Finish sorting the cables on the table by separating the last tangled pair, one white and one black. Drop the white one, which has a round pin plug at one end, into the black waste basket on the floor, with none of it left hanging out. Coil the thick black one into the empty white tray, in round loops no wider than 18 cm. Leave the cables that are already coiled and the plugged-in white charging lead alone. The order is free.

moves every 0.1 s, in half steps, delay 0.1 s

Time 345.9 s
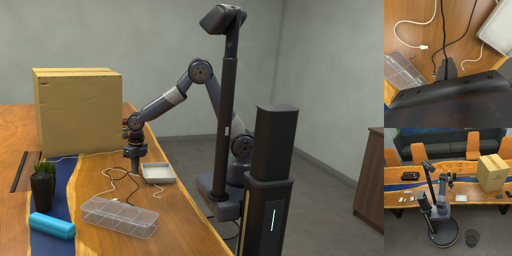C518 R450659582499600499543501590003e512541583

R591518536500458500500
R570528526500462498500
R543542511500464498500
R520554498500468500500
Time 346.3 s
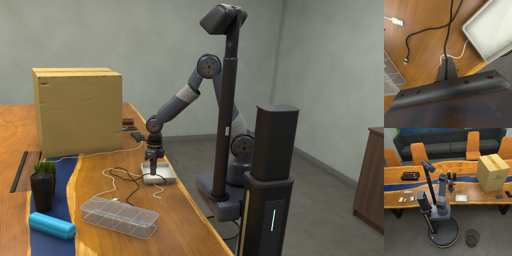C518 R465665587500600499515501599003e516538586

R503562490500470500500
R490562483502474500500
R486556482500478500500
R488542485500482502500
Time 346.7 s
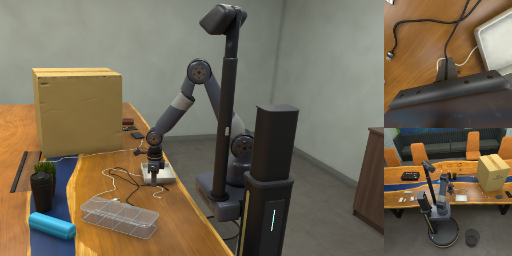C518 R465677585501600500496500600003e507543585

R493528491500488502500
R496516496500494500500
R498506498
hold
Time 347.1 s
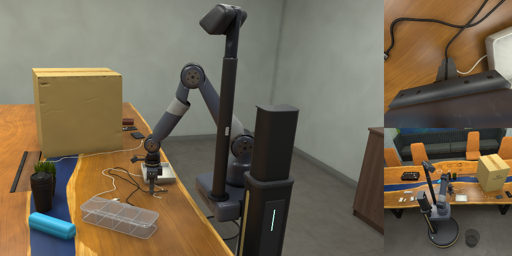C518 R463683583500600499488501599003e501548583

hold
hold
hold
hold
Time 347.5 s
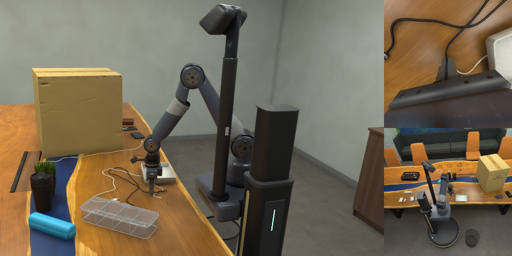C518 R463683583500600499489501599003e501548583

hold
R502500500500500500511
hold
hold
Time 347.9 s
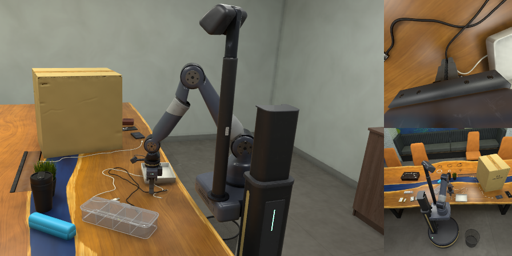C518 R463683583500600499489501599009e501548583

hold
R502494500500496502500
R502484500500488502500
R498472502500476500500
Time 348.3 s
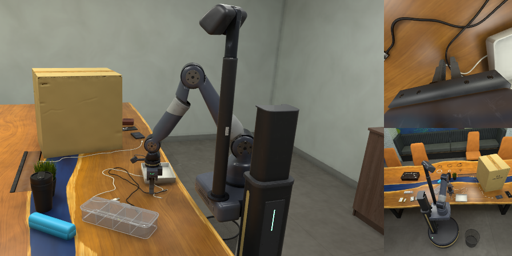C518 R463681583500600499484501599014e502547583

R489460505500460500500
R477452512502442502510
R458452520502428502500
R436462529502422500500
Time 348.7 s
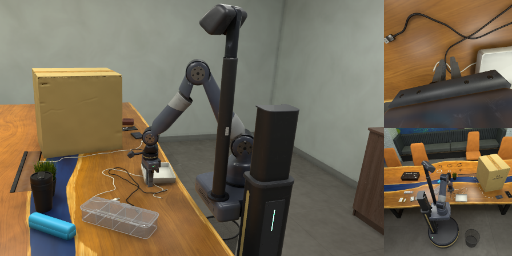C518 R457672585499600500447500585014e507544584

R417476539500418500500
R403486546500414500500
R400490548500416500500
R400490548502416502500
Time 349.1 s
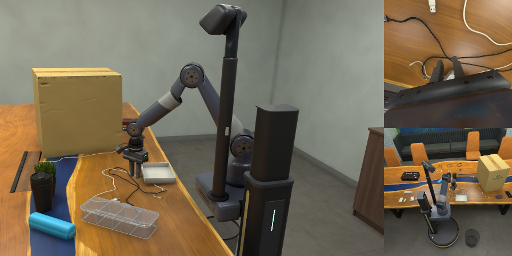C518 R440669593500600499411501545024e501548588

R401494546502416502500
R411500541500422502500
R424514534500434502500
R443526528500452502500
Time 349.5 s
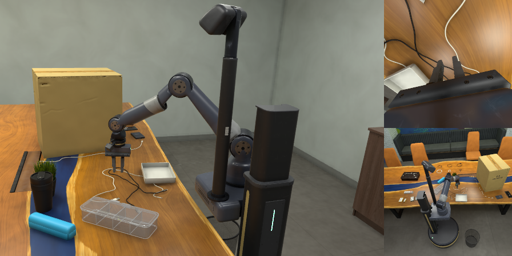C518 R418669603500600499402500482024e488563594

R466536516502470502500
R483536508502484502500
R494530501500494500500
R500520500
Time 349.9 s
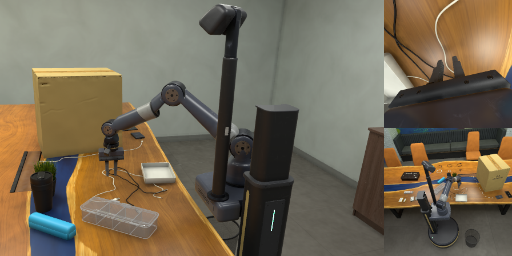C518 R412677605501600499406500467024e482571595

R502508500
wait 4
R502498498
hold
R502498498
